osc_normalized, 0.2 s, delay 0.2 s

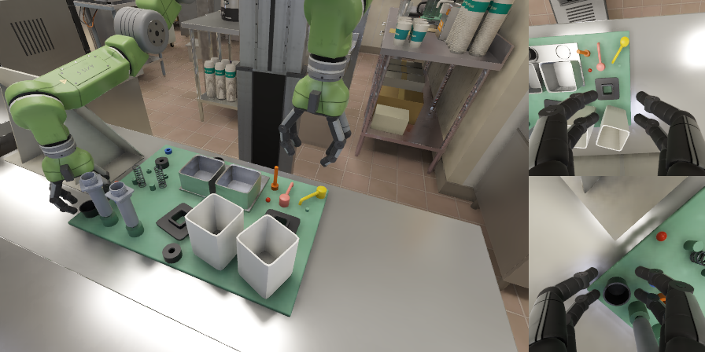R 615 -293 861, 0 0 -100, -67 74 0, 52, tips 18 -34 146, 18 34 147, -18 34 146, -18 -34 147. L 511 225 1053, 0 0 -100, 21 98 0, 53, tips 18 35 147, 18 -35 146, -18 -35 146, -18 35 146. Base. Camera 965 235 1353, -75 -17 -64, -25 97 4

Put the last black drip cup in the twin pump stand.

[0.000, 0.000, 0.000, 0.000, 0.000, 0.000, 0.41, 0.000, 0.018, 0.000, 0.000, -0.023, 0.000, 0.000, -0.009, 0.000, 0.000, 0.022, 0.000, 0.000, 0.000, 0.000, 0.000, 0.000, 0.000, 0.16, 0.000, 0.000, 0.000, 0.000, 0.000, 0.000, 0.000, 0.000, 0.000, 0.000, 0.000, 0.000, 0.000, 0.000, 0.000]
